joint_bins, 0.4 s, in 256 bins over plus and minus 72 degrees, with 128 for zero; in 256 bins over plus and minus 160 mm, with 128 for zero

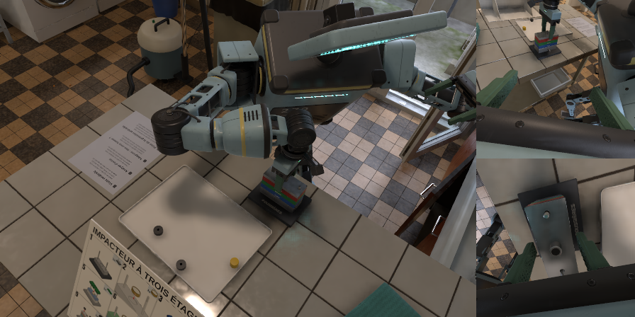R joints 130 42 -84 124 -75 96 42, 393 -155 115, 1 0 -100, 67 -75 0, 62. L joints 60 64 20 123 -40 92 -25, 316 283 286, 5 -89 -45, -100 -4 -3, 110. Torso joints 390. Base. Camera 949 -439 950, -60 15 -78, 16 98 6

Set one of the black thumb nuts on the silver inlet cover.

128 137 135 120 131 137 89 94 128 128 128 128 128 128 128 255 128 128 128 128
